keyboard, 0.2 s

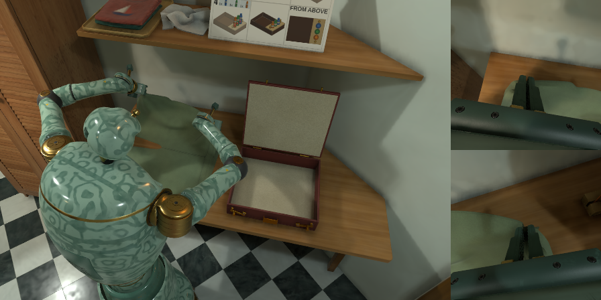R -43 1069 1118, 19 70 69, 96 1 -28, 9. L -392 973 1252, 20 71 68, 96 0 -29, 3. Base. Camera 1184, 1 75 66, 100 -1 0

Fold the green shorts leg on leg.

R> a1 r3 s4 x4 L> a4 r7 s12 x3
